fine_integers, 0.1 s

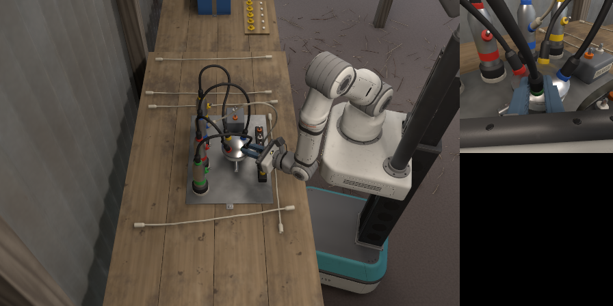R 429 209 939, 92 -31 -23, -29 -95 10, 18. Base. Camera 228 1122 2057, 18 -61 -77, -96 -28 0
42872,20884,93884,22672,-2439,17542,1778,0,0,0

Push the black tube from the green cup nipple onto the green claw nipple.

42736,21054,94341,22651,-2441,17601,25,16,0,0
